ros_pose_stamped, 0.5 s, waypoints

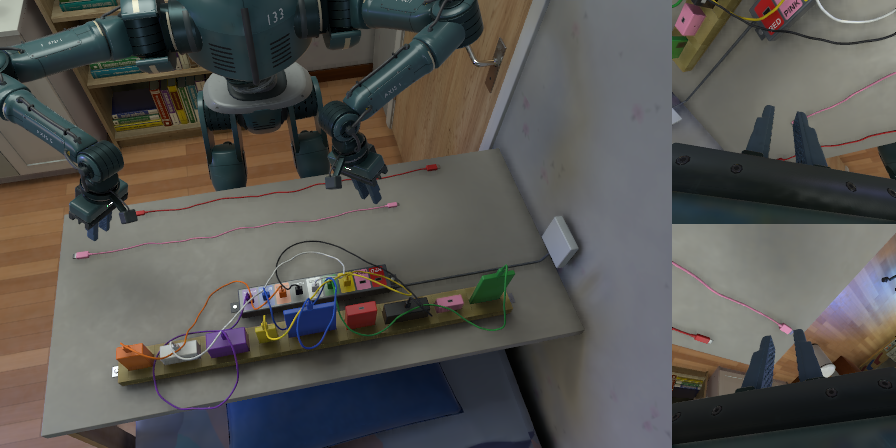R 423 -376 132, 6 -37 -93, 78 -56 27, 23. L 465 198 162, 18 29 -94, -73 -60 -32, 23. Base. Camera 1074 5 1052, -52 10 -85, 19 98 0
right_pose: {position: {x: 0.4225, y: -0.3764, z: 0.1321}, orientation: {x: 0.881, y: 0.433, z: -0.056, w: 0.182}}
right_gripper: {position: 0.0231}
left_pose: {position: {x: 0.4649, y: 0.1982, z: 0.1617}, orientation: {x: -0.893, y: 0.415, z: -0.021, w: 0.172}}
left_gripper: {position: 0.0231}
base: {forward: 0.0000, left: 0.0000, turn_left: 0.000}

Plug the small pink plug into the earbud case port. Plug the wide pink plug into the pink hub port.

right_pose: {position: {x: 0.3995, y: -0.4499, z: 0.0688}, orientation: {x: 0.754, y: 0.576, z: -0.205, w: 0.239}}
left_pose: {position: {x: 0.4032, y: 0.2697, z: 0.0781}, orientation: {x: -0.754, y: 0.583, z: 0.177, w: 0.244}}
left_gripper: {position: 0.0222}
base: {forward: 0.0000, left: -0.0001, turn_left: 0.000}
